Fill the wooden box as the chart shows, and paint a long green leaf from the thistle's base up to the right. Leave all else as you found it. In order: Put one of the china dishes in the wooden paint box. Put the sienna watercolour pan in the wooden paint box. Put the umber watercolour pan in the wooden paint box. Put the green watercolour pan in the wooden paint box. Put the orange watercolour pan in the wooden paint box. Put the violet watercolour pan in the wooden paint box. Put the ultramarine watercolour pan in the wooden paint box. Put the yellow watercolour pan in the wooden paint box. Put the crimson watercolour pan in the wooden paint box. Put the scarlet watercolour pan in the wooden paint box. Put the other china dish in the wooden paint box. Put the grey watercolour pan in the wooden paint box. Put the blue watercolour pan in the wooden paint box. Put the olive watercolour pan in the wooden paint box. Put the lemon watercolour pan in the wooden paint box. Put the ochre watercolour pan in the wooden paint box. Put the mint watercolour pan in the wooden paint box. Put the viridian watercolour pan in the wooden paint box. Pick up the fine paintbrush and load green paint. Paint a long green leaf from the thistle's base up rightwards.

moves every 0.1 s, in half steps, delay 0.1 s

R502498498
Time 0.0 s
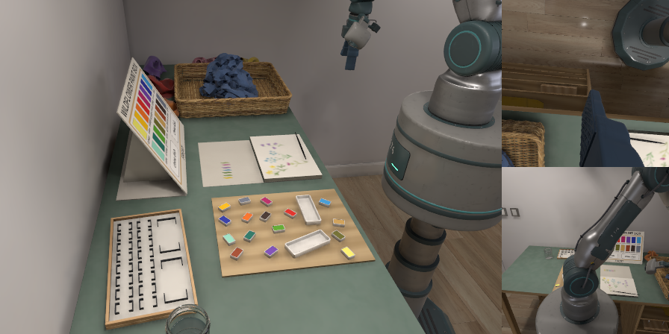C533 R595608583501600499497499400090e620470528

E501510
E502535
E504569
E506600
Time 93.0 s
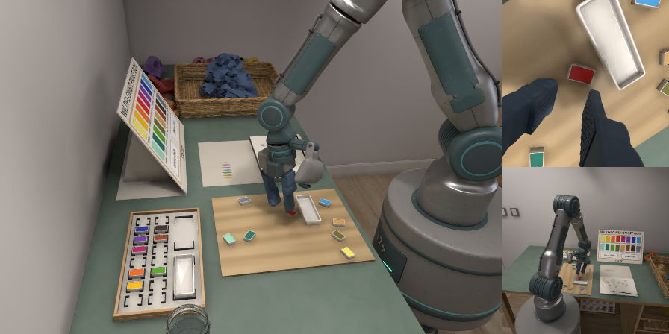C533 R533653441519597484576476439030e574511442

R506512502
hold
R501496498500500500500
hold
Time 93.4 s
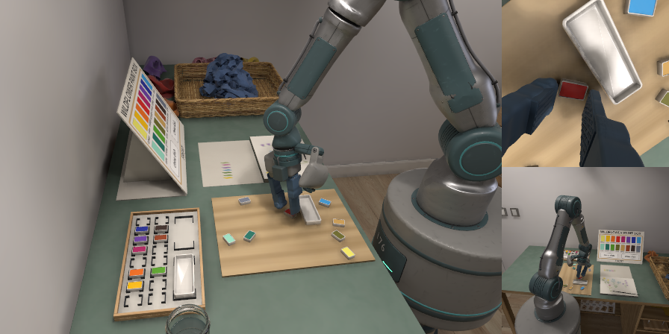C533 R537656442519597484573475437030e573512443

R501498498
R503498500500500500504
hold
R504502495
R507510492500502500500
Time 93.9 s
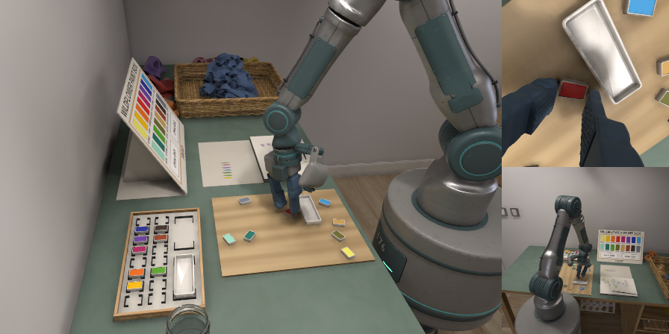C533 R537656442519597484573475437030e573512443

R508518491
R504518495
R501514498
R501506498
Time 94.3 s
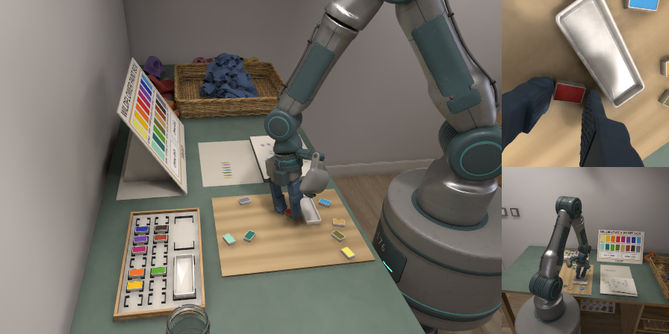C533 R538660441519597483573475436034e570513443

hold
hold
R501502498500500500491
hold
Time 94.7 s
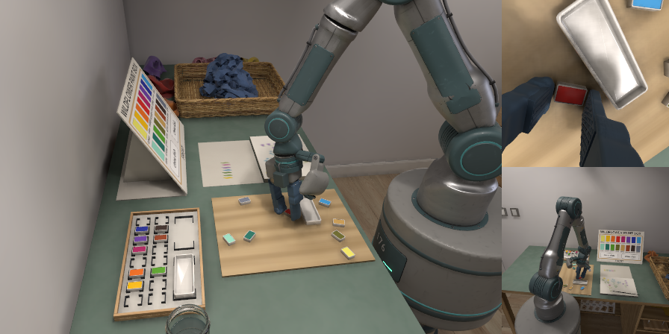C533 R538660441519597484573475436034e570514443

hold
hold
R503498500
R504488498
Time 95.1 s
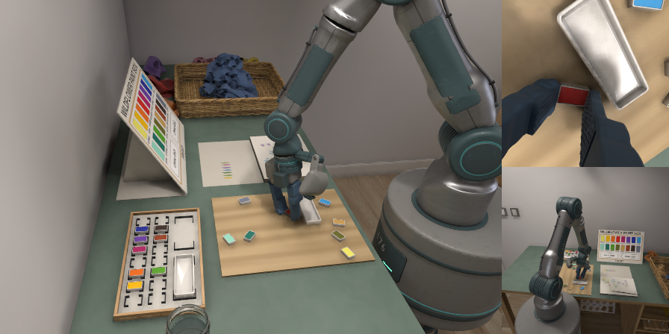C533 R538660441519597484573475436028e570514443

R500472497
R485458490500496500500
R464456480500488500500
R435470465500480500500
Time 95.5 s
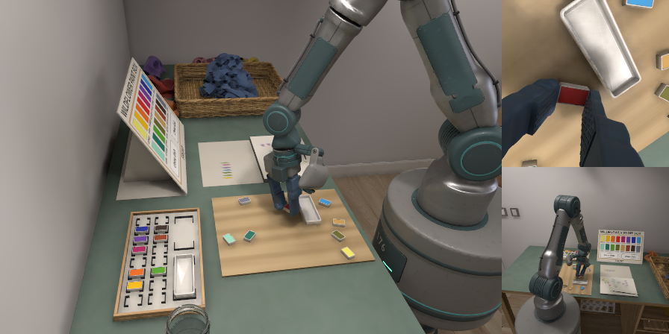C533 R535654440519597484574475438028e573511442

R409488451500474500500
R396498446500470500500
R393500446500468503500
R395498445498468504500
